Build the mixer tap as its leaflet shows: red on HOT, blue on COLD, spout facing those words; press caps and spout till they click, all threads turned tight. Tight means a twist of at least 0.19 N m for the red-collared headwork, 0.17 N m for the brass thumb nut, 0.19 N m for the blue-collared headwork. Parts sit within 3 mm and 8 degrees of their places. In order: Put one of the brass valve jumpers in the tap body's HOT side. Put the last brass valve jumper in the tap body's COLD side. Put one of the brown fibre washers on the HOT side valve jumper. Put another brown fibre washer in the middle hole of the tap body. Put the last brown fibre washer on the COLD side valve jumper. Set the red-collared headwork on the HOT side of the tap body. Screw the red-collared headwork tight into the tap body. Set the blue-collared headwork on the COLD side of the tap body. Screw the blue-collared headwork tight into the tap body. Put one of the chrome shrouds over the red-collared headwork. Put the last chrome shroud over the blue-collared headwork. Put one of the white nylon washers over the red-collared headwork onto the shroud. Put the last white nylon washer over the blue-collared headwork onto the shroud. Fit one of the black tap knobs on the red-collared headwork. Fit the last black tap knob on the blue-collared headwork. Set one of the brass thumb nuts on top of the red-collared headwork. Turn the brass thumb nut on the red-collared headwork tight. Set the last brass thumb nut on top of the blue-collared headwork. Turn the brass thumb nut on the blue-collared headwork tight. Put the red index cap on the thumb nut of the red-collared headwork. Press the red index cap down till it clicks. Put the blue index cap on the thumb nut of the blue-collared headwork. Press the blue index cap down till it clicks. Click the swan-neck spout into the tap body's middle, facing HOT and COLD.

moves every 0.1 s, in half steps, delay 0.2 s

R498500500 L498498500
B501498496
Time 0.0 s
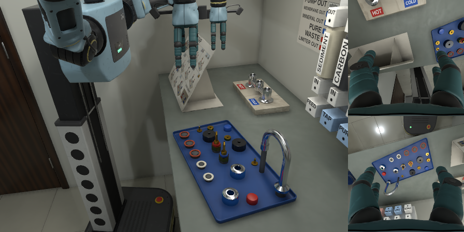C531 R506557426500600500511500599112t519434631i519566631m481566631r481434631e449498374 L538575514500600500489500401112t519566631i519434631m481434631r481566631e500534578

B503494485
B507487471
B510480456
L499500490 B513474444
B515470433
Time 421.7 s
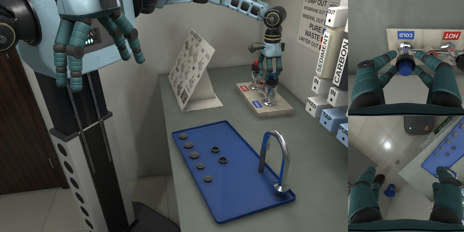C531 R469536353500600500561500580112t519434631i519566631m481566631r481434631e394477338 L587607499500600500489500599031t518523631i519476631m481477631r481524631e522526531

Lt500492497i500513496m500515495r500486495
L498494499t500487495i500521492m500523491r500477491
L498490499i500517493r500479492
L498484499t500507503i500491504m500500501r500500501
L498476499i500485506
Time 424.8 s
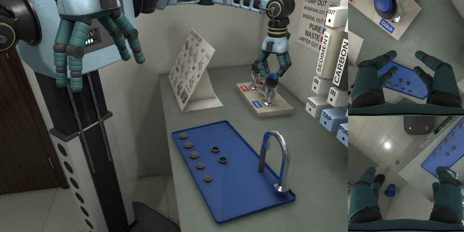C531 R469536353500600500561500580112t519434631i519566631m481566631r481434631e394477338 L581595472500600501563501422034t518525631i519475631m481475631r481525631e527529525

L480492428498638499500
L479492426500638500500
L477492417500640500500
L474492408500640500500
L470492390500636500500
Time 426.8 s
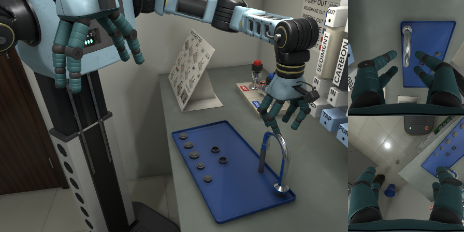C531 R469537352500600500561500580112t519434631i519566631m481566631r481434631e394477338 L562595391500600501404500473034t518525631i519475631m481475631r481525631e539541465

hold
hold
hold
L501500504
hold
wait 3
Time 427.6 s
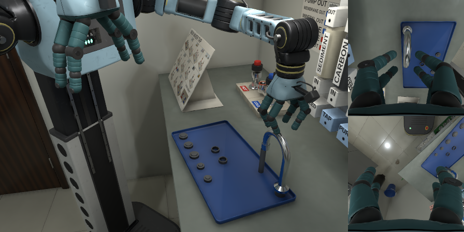C531 R469536352500600500561500580112t519434631i519566631m481566631r481434631e394477338 L562595392500600500404500473034t518525631i519475631m481475631r481525631e539541465

L493504502
L489510503
L489520503499500502500
L493528504
L497532503
L497534503500500500500
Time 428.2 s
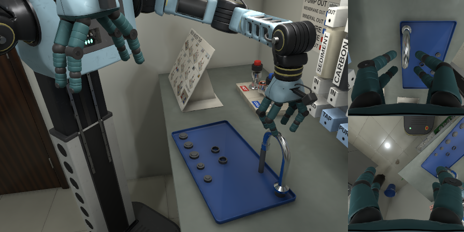C531 R469536352500600500561500580112t519434631i519566631m481566631r481434631e394477338 L561597392500600500404500473034t518525631i519475631m481475631r481525631e539542465

L499528502
L498522501
hold
L498506501
hold
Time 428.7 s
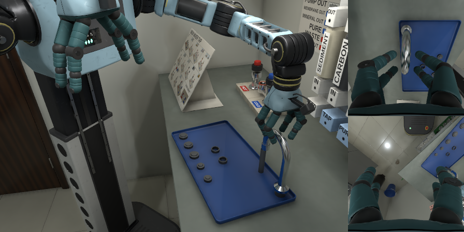C531 R469536352500600500561500580112t519434631i519566631m481566631r481434631e394477338 L561603392500600500404500473034t518525631i519475631m481475631r481525631e538544465

hold
hold
Lt500489500i500511500m500511500r500494500
hold
Lt500494500i500507500m500506500r500494500
Lt500497500i500505500m500505500r500494500
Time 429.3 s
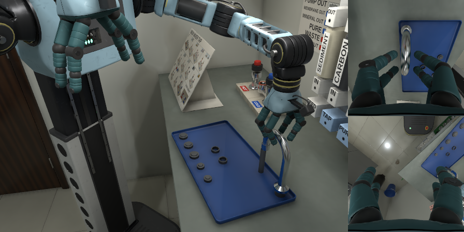C531 R469536352500600500561500580112t519434631i519566631m481566631r481434631e394477338 L561604392500600500404500473024t518520631i519479631m481479631r481522631e538544465

Lt500498499i500501499m500503499r500498499
Lt500487495i500517493m500518493r500483493
Lt500478489i500530484m500530483r500471484
Lt500477488i500533481m500532481r500469482
L497486503t500479490i500531483m500530483r500472485
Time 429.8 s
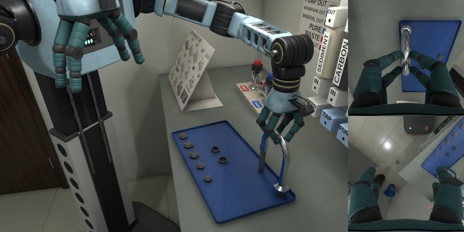C531 R469537352500600500561500580112t519434631i519566631m481566631r481434631e394477338 L561604392500600500404500473013t518515631i519485631m481485631r481516630e538544465

L497466503t500480490i500530483m500529483
L493432509500498500500
L489396518500494500500
L478372542500486500500
L462364568500478500500
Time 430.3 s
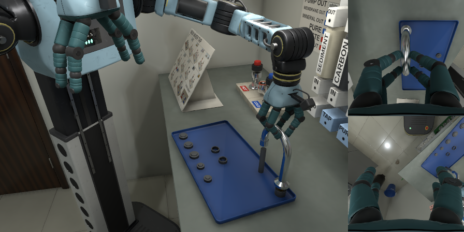C531 R469537352500600500561500580112t519434631i519566631m481566631r481434631e394477338 L561598392500600500404500472012t518514630i519485631m481486631r481515630e538543466

L454374599500468500500
L447392624502460501500
L447414645501452502500
L452434659501448502500
L460452667501444502500
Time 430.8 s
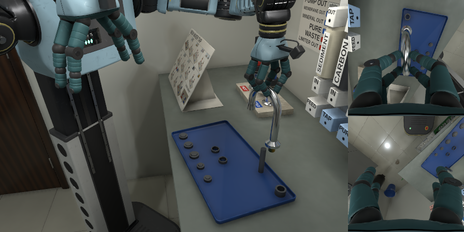C531 R469536352500600500561500580112t519434631i519566631m481566631r481434631e394477337 L553575408501600499410500456012t518514630i519485631m481486631r481515630e542536480

L469464672503442503500
L479476675503440503500
L488484677503438503500
L500494679504438501500
L511500677502438501500
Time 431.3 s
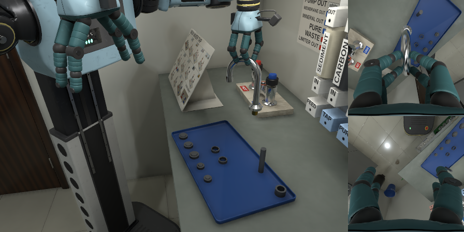C531 R469536353500600500561500580112t519434631i519566631m481566631r481434631e394477337 L547566440500600499433499426012t518514630i519485631m481486631r481515630e537531510

L524506675502440501500i500531482m500530483
L535512674502442501500e374436594
L547516669502444501500e387454570
L558520664502446501500e408466549
L568526658502448501500
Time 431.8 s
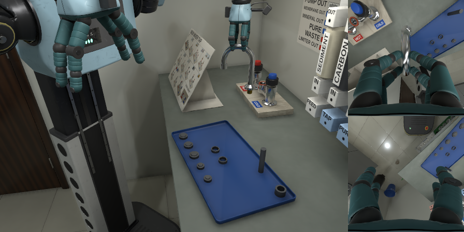C531 R469536353500600500561500580112t519434631i519566631m481566631r481434631e394477337 L551568474500600499468499405012t518514630i519485631m481486631r481515630e514517538

L578530654502452499500
L584534646502458499500
L591536637502464499500
L586540617502474499500
L574540593502482499500
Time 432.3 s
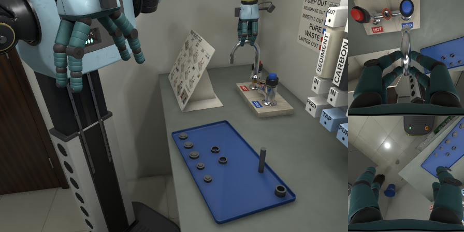C531 R469536353500600500561500580112t519434631i519566631m481566631r481434631e394477337 L565573504499600499500499400012t518514630i519485630m481486631r481515630e501512544

L554534561
L530520533
L513508514
hold
hold
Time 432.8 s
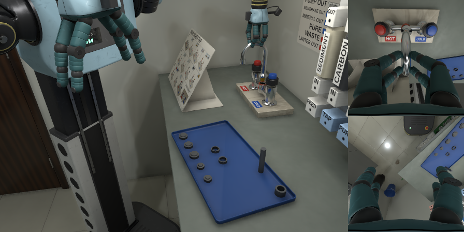C531 R469536353500600500561500580112t519434631i519566631m481566631r481434631e394477337 L578580519499600499511500401012t518514630i519485630m481486631r481515630e505514542

hold
L498498499501500498500
hold
hold
hold
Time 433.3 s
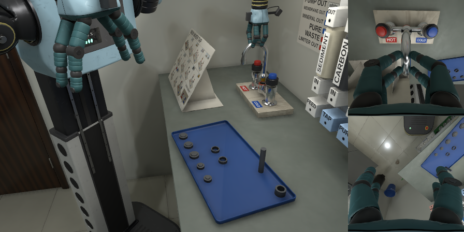C531 R469536353500600500561500580112t519434631i519566631m481566631r481434631e394477337 L578580520500600500511500401012t518514630i519485630m481486631r481515630e506514542

hold
hold
L495496496t500481491r500473486
hold
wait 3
L498508501
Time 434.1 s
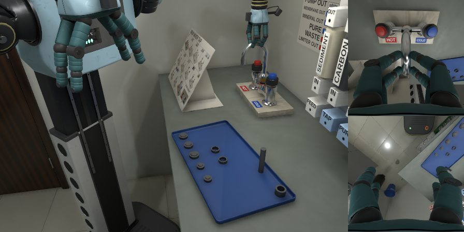C531 R469536353500600500561500580112t519434631i519566631m481566631r481434631e394477337 L578580519500600500511500401012t518514630i519485630m481486631r481515630e506514542

L498520501
L498526501
L498524501
hold
L498506499
hold
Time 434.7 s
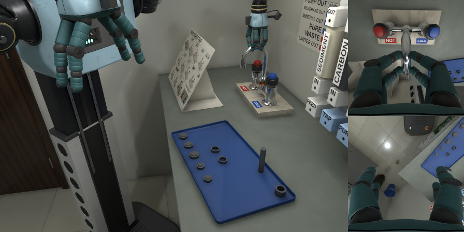C531 R469536353500600500561500580112t519434631i519566631m481566631r481434631e394477337 L578584519500600500511500401012t518514630i519485630m481486631r481515630e506514542

L496498499
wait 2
L496504501
L496510499
L496514499
L498514499
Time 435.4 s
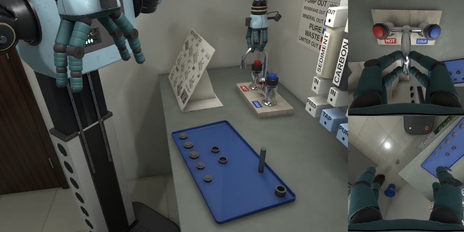C531 R469536353500600500561500580112t519434631i519566631m481566631r481434631e394477337 L578585519500600500511500401012t518514630i519485630m481486631r481515630e506514542

hold
hold
hold
L496498499500502500500i500531481r500474487
hold
hold
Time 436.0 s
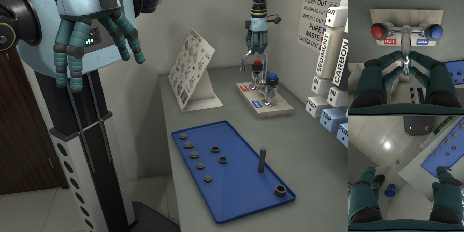C531 R469536353500600500561500580112t519434631i519566631m481566631r481434631e394477337 L578588519500600500511500401012t518514630i519485630m481486631r481515630e507515542

hold
L496502499
L496508501
L496512501
L498518501
L500522500t500480491i500532481m500530482r500473486
L502526501
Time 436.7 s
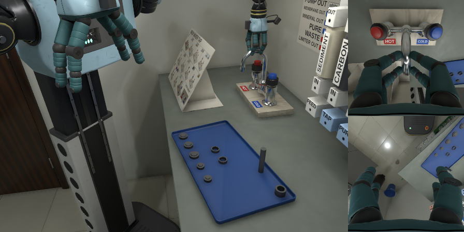C531 R469536353500600500561500580112t519434631i519566631m481566631r481434631e394477337 L578588519500600500510500400012t518514630i519486630m481486631r481515630e507515542

L503526503t500479490i500533480m500532481r500471485
L503528503t500478489i500532482r500469482
hold
Lt501477489i500532481m500532480
L507518504t501476488i500534479m500534478r500467480e504512499
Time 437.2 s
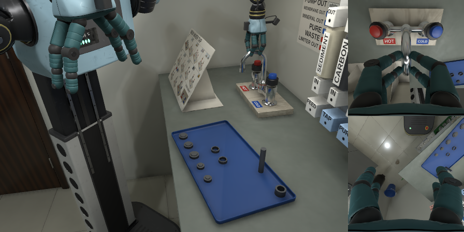C531 R468537352501600500561499580112t519434631i519566631m481566631r481434631e394477337 L577589519501600500510500400012t518514630i519486630m481486630r481515630e507515542

L507510504t500476487i500535478m500535477r500466479
L507502504
L505498504
L501498502
hold
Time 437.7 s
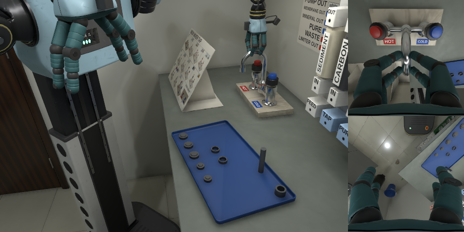C531 R468537352500600500561500580112t519434631i519566631m481566631r481434631e394477338 L578589519501600500510500400012t518514630i519486630m481487630r481515630e507516542

hold
L497500503
hold
hold
L497496503
L497492503
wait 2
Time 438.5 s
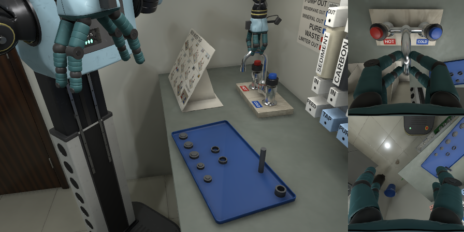C531 R469536352500600500561500580112t519434631i519566631m481566631r481434631e394477338 L578588519500600500510500400012t518514630i519486630m481487630r481515630e507516542

hold
Lt500481491i500527485m500527485r500473486
Lt500493497i500510496m500510496r500490496
Lt500501500i500499500m500499500r500501500
Lt500503500i500497500m500497500r500503500
Lt500504500i500495500m500495500r500504500
Lt500517500i500482500m500481500r500517500
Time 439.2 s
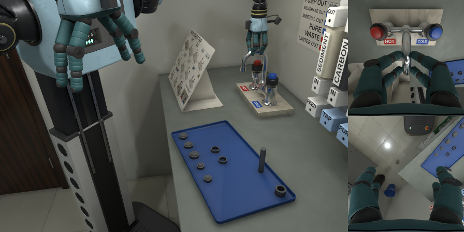C531 R469536353500600500561500580112t519434631i519566631m481566631r481434631e394477338 L578588519500600500510500400016t518517630i519485630m481485631r481518631e507516542

Lt500524500i500479501m500478501r500524500
Lt500518500m500482500r500517500
Lt500507500r500508500
Lr500501500
L496494499
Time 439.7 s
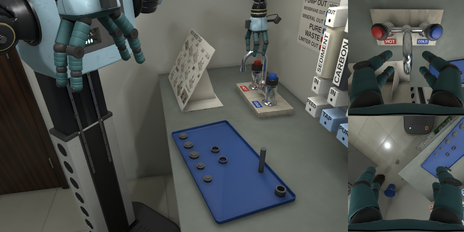C531 R469536353500600500561500580112t519434631i519566631m481566631r481434631e394477338 L578588520500600500510500400058t518539631i519465631m481464631r481538631e507515542

L496472499t500499500
L494448492
L484434460
L473432424
L463444388
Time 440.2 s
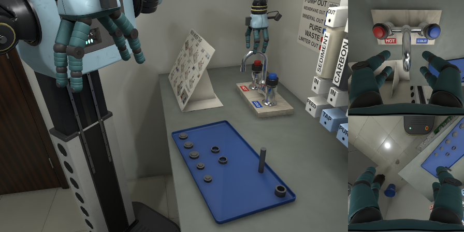C531 R469536353500600500561500580112t519434631i519566631m481566631r481434631e394477338 L578583519500600500510500400059t518538631i519463631m481462631r481538631e506515542

L455458369
L452470360
L452478358
L454484367
L459488385
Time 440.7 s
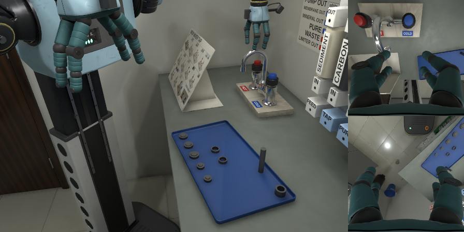C531 R469536353500600500561500580112t519434631i519566631m481566631r481434631e394477338 L571574497500600501510501400059t518538631i519463631m481462631r481538631e508515541

L470492421
hold
hold
hold
hold
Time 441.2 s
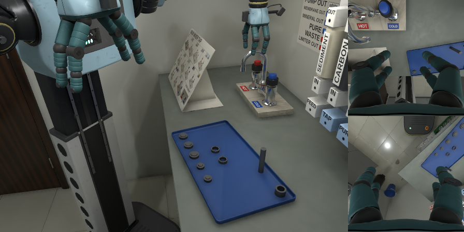C531 R469536353500600500561500580112t519434631i519566631m481566631r481434631e394477338 L565572479500600501510501400059t518538631i519463631m481462631r481538631e515518537

hold
hold
hold
L498500499
L498500499
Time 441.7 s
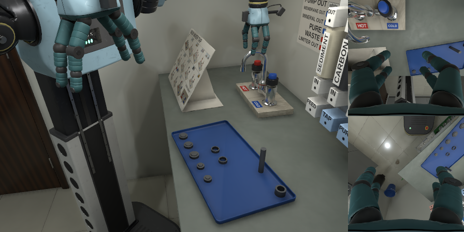C531 R469536353500600500561500580112t519434631i519566631m481566631r481434631e394477338 L565572479500600500510500400059t518538631i519463631m481462631r481538631e515519537

hold
hold
hold
hold
hold
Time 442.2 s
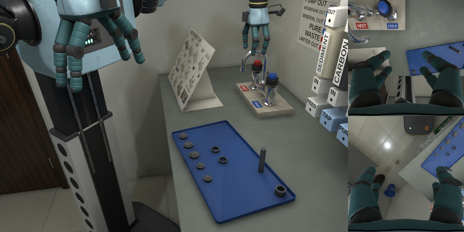C531 R469536353500600500561500580112t519434631i519566631m481566631r481434631e394477338 L566572479500600500510500400059t518538631i519463631m481462631r481538631e515519537

done
